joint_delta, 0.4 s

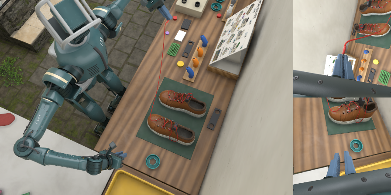R joints 104 86 -106 102 -59 65 -86, 438 -361 194, 25 55 -80, 96 -1 29, 12. L joints 127 78 -71 126 -84 86 -43, 389 281 484, 79 -19 -59, -60 1 -80, 2. Torso joints 395. Base. Camera 676 -530 1392, -20 38 -90, 90 43 -2

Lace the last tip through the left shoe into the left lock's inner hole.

R503516510458516553461500 L529340506405497487569498 B500500500
